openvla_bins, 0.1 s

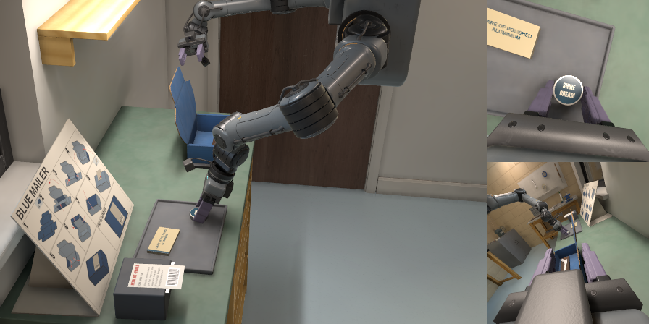R -175 -343 2045, -3 59 -81, -97 18 17, 50. L -113 132 1655, -41 77 49, 5 -51 86, 50. Base. Camera 993, 3 -86 -51

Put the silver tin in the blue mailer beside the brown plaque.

128 128 128 128 128 128 136 128 125 126 128 128 128 110 128 128 128
